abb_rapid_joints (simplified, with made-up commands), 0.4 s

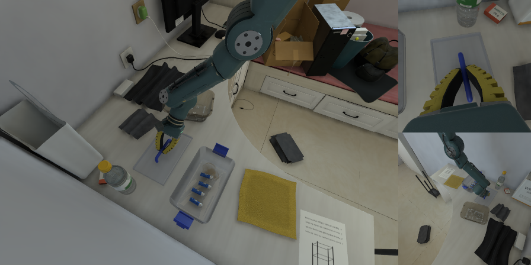R joints -19 0 8 39 56 -38 -118, 251 176 44, 16 59 -79, 98 0 20, 8. Torso joints 596. Base. Camera -22 400 687, 23 -48 -85, -89 -45 1
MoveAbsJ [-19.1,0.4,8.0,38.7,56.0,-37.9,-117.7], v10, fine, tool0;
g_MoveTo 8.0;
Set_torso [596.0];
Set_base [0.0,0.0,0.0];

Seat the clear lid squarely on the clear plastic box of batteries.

MoveAbsJ [-19.5,-1.0,9.3,39.6,55.2,-38.0,-116.3], v20, fine, tool0;
g_MoveTo 1.3;
